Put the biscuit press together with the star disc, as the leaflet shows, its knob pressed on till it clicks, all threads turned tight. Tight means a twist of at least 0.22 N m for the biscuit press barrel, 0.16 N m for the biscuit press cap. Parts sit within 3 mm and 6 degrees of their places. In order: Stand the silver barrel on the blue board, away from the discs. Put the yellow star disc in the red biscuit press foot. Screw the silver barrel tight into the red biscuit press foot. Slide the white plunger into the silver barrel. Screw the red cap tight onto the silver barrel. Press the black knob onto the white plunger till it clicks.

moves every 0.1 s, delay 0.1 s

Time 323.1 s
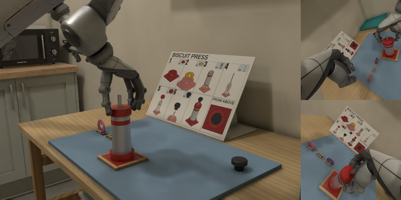C513 R479551450500600500575500566059t512513634i524589636m506588635r489589632e495465361 L445523509500600500400500493014t516465634i525434635m507434635r489434631e336498525

R499500499500532500500t500498500i500495500m500495500r500495500e482491531
R499500499500547500500t500504499m500499499r500496500
R499500499499554499500t501517498i500493499m500497499
R499500498499555499500t502529495i499488498m500494498
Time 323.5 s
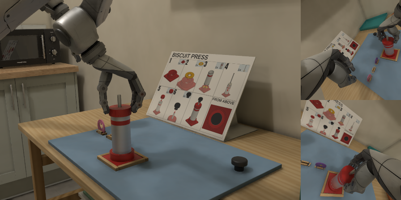C513 R479551450499600500598501519054t513514634i525584636m506584635r489581632e488462372 L444523509500600500400500493014t516465634i525434635m507434635r489434631e336497525

R499500498500555500500t502530494i499485497m500492498e480510540
R500500498500555500500t502530493i499482496m500489497r500499499
R500500499499555500500t502529493r500497499
R500500499499555500500t502529494r500497500
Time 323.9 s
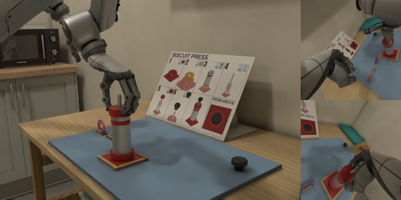C513 R479551450499600500581501442050t513517634i525584636m507584635r489579631e480465388 L444523509500600500400500493014t516465634i525434635m507434635r489434631e336498525

R499500498499555499500t502529494e495518521
R499501498499555500500t502529494e496514516
R499500498500555500500t502530493i498483497
R500500498500555500500t503530493
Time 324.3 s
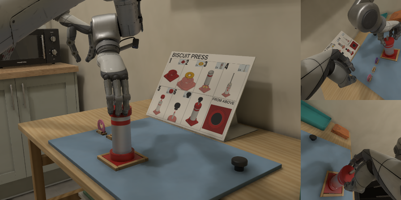C513 R478551450499600500514500401050t513517634i526583635m507584635r489577632e479472396 L444523509500600500400500493014t516465634i525434635m507434635r489434631e336498525

R500501498499555500500t503529493
R499501498499555501500t503530493
R499500498500556501500t503529493
R500501498500556501500t503529493
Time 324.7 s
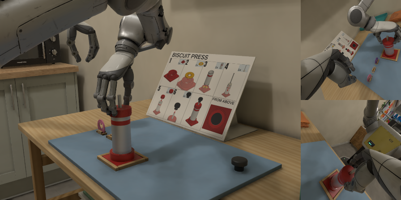C513 R478551450500600501438501422050t513517634i526583635m507583635r489577632e486478393 L445523509500600500400500493014t516465634i525434635m507434635r489434631e336498525

R499501498500556501500t503529493
R499500498500555501500t503530493m500490498e519493460
R499500498500555501500t503530493
R500501498501555501500t503530493
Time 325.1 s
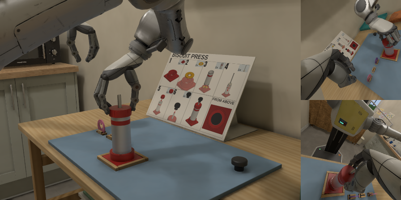C513 R478551450502600500400502491050t513517634i525583635m507583635r489577632e495477378 L445523509500600500400500493014t516465634i525434635m507434635r489434631e336498525

R500501498501556501500t503530494e506482456
R500500498501552502500t503530494
R499500498501533502500t503530494
Rt503530493
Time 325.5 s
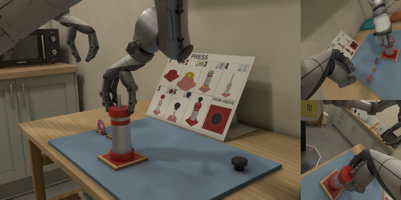C513 R479551450501600499422501562050t513517634i525583635m507583635r489577632e497468360 L444523509500600500400500493014t516465634i525434635m507434635r489434631e336498525

R500501499501502500500t503529494
Rt503529494
Rt503529494
R499499498500500500500t503530494
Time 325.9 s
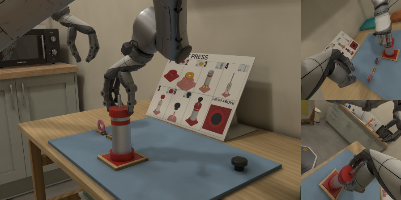C513 R479552451501600500425501566050t513517634i525583635m507583635r489577632e497467357 L445523509500600500400500493014t516465634i525434635m507434635r489434631e336498525

Rt503530494
Rt503529493
Rt503529493
Rt503525495i498485498m499491498
R499500498501499500500t501511499i499494499m500496499
R499501498501497501500t500499500i500501500m501500500
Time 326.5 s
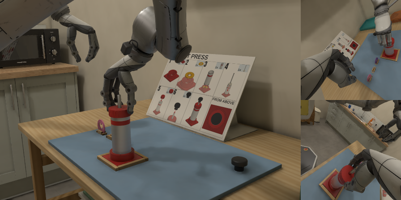C513 R479551450501600499425501566050t513518634i525583636m507584636r489577632e497466358 L444523509500600500400500493014t516465634i525434635m507434635r489434631e336498525

R499501499501492501500m501501500r500501500
R499501499500485500500r500502500
R499500498500471500500t500499500i500501500m500501500
R499500498500455500500t500499500i500502500m500502500r500503500
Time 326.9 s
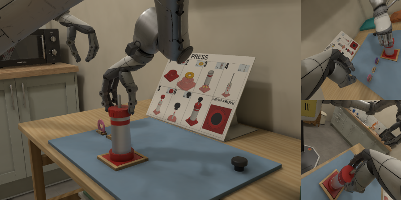C513 R478552450501600500417500556054t513515634i525585636m507585636r489578632e498469359 L444523509500600500400500493014t516465634i525434635m507434635r489434631e336498525

R500501499500447500500t499495500i500506500m500506500r500507500
R500500499500445500500t499492500i500508500m499510500r500513500e489520550
R499499499499445500500t499494500i500505500m499506500r500512500
R498498498499444500500t500498500
